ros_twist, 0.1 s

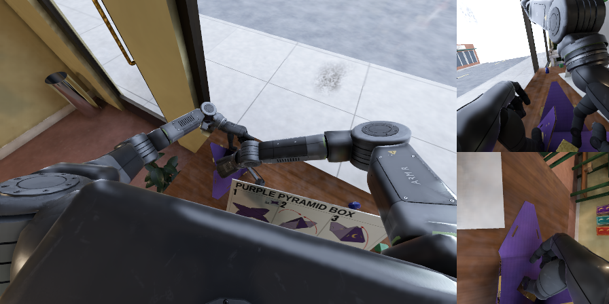R 309 81 22, 46 5 -89, -61 74 -28, 16, tips 15 25 124, 15 68 125, 6 43 74, -9 40 66, -21 39 59. L 393 39 75, -43 -46 -78, -19 89 -42, 29, tips 16 -17 107, 16 -77 108, 6 -44 74, -10 -40 66, -21 -39 60. Base. Head 15 61. Camera 54 18 663, 46 12 -88, 25 -97 0

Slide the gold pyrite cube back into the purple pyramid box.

right_twist: {linear: {x: 0.002, y: -0.001, z: -0.005}, angular: {x: 0.03, y: -0.01, z: 0.01}}
right_gripper: {position: 0.017}
right_thumb: {thumb_x: 0.000, thumb_y: 0.000, thumb_z: 0.000}
right_index: {index_x: 0.000, index_y: 0.000, index_z: 0.000}
right_middle: {middle_x: 0.000, middle_y: 0.000, middle_z: 0.000}
right_ring: {ring_x: 0.000, ring_y: 0.000, ring_z: 0.000}
right_little: {little_x: 0.000, little_y: 0.000, little_z: 0.000}
left_twist: {linear: {x: -0.004, y: 0.003, z: 0.000}, angular: {x: 0.00, y: 0.00, z: 0.00}}
left_gripper: {position: 0.029}
left_thumb: {thumb_x: 0.000, thumb_y: 0.000, thumb_z: 0.000}
left_index: {index_x: 0.000, index_y: 0.000, index_z: 0.000}
left_middle: {middle_x: 0.000, middle_y: 0.000, middle_z: 0.000}
left_ring: {ring_x: 0.000, ring_y: 0.000, ring_z: 0.000}
left_little: {little_x: 0.000, little_y: 0.000, little_z: 0.000}
cmd_vel: {linear: {x: 0.000, y: 0.000}, angular: {z: 0.00}}
head: {pan: 0.00, tilt: 0.00}
